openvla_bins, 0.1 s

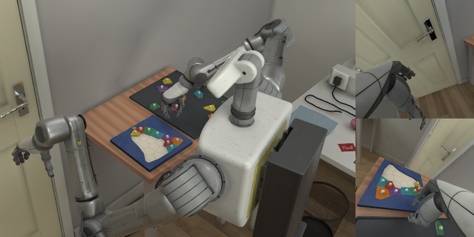R -22 -13 2036, -2 77 64, -94 20 -28, 9, tips 16 32 135, 17 68 136, 7 47 80, -11 43 71. L -451 149 1563, -3 78 63, 86 34 -38, 104, tips 9 10 133, 25 -112 135, 6 -113 135, -11 -113 131. Base. Camera 1341, 3 -77 -63

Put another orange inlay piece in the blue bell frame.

136 126 130 126 148 144 23 128 128 128 128 128 128 128 128 128 128 128 128 128 128 128 128 128 128 255 128 128 128 128 128 128 128 128 128 128 128 128 128 128 128
